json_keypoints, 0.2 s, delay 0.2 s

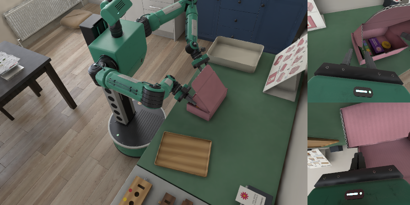R 584 -59 105, 92 -16 -36, 18 98 1, 2. L 580 191 128, 73 -41 -55, -54 -83 -10, 39. Base. Camera 839 -851 1135, -37 52 -77, 88 46 -11
{"right": {"points": [473.5, -39.6, 148.6, 581.7, -69.8, 104.9, 585.6, -48.1, 105.2]}, "left": {"points": [492.1, 239.8, 194.1, 563.7, 166.0, 125.5, 595.8, 215.5, 131.4]}, "base": [0.0, 0.0, 0.000]}

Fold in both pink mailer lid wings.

{"right": {"points": [473.6, -39.4, 147.7, 582.2, -69.1, 105.0, 585.8, -49.5, 105.2]}, "left": {"points": [526.1, 259.4, 233.9, 560.6, 180.7, 143.6, 610.8, 225.0, 149.2]}, "base": [0.1, 0.1, 0.001]}
